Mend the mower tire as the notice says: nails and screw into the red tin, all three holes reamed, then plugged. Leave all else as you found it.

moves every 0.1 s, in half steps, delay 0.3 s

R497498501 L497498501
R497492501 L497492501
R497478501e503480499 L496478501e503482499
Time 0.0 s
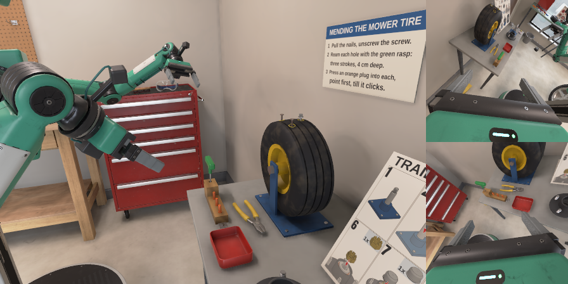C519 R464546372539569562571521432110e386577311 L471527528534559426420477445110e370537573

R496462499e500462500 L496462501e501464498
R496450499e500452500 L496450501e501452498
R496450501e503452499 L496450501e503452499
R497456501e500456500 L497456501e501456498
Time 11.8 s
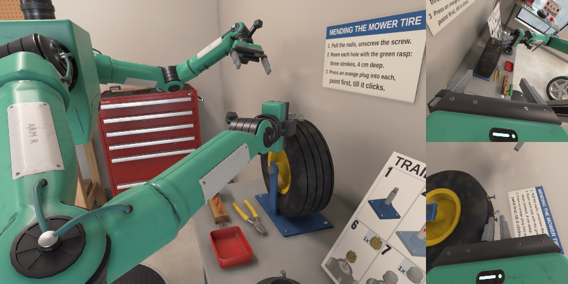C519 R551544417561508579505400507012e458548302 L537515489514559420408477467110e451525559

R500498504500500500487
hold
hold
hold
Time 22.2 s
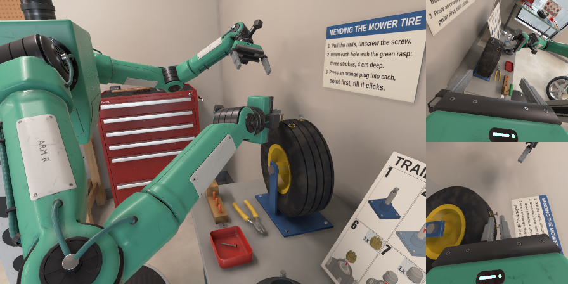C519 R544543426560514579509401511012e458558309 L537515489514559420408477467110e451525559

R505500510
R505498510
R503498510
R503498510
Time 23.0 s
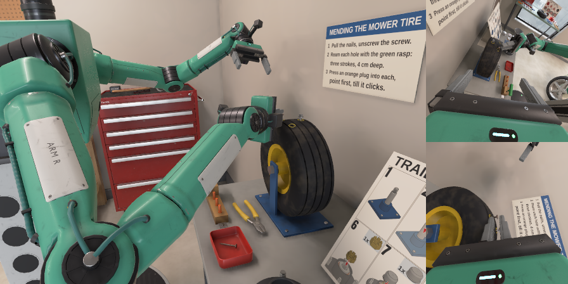C519 R546544429560514579509401511012e461560313 L537515489514559420408477467110e451525559

R503498510
R505498510
R505498510
R498498500
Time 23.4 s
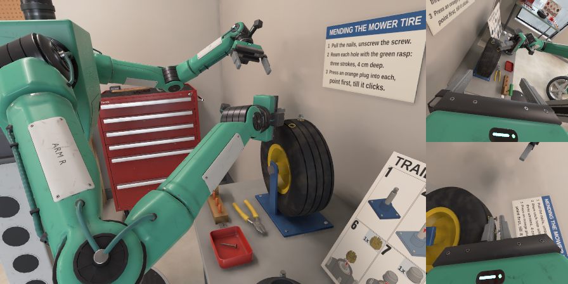C519 R548544431560514579509401511012e462561315 L537515489514559420408477467110e451525559

hold
hold
hold
hold
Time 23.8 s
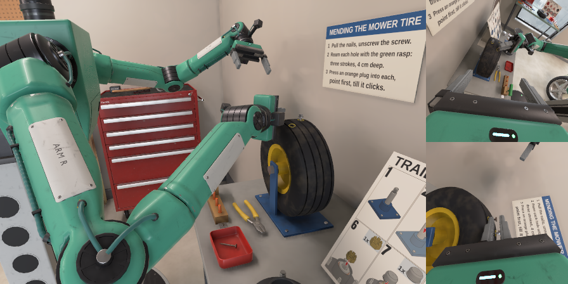C519 R548544431560514579509401511012e463562316 L537515488514559420408477467110e451525559

hold
R500498504
hold
R502498504
hold
R500498504
hold
R500498504500500498487
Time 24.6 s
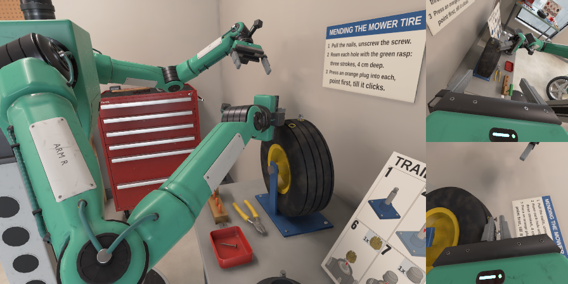C519 R548544431560514579509401511012e463562316 L537515489514559420408477467110e451525559

hold
hold
hold
R502494506502500500500
R502490506508500495500
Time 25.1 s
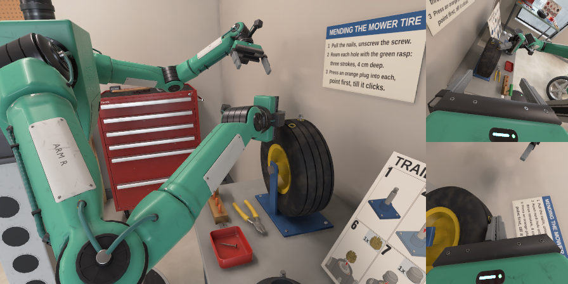C519 R548544431560514579508401511001e463562316 L537515488514559420408477467110e451525559

R502484504515500489500
R502478504517502487500
R502468504515502487500
R502450506
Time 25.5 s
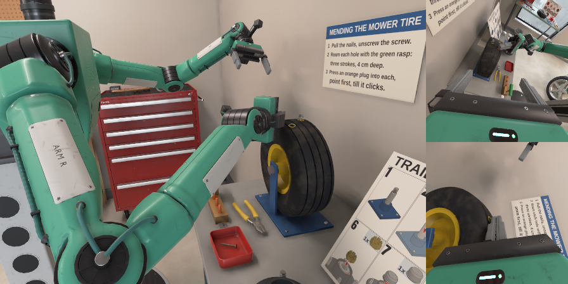C519 R548544431560510579507401508001e462562316 L537515488514559420408477467110e451525559

R500432506506500492500
R498448504
R498456500
R498470500
